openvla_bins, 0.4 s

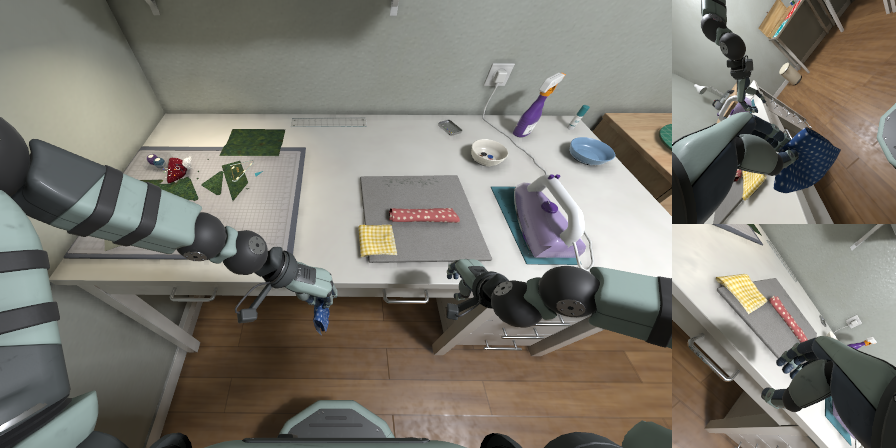R 271 140 637, 1 55 84, 0 -84 55, 33, tips 12 16 104, 18 63 105, 3 62 105, -11 62 102. L -34 159 567, 8 62 78, -100 4 7, 0, tips 14 -36 103, 18 -48 105, 4 -46 105, -11 -42 102. Base. Head 0 52. Camera 793, 0 -61 -79

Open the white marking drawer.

128 144 149 128 128 128 107 128 128 128 128 128 128 128 128 128 128 128 128 128 144 150 128 128 128 1 128 128 128 128 128 128 128 128 128 128 128 128 128 128 128 128 128
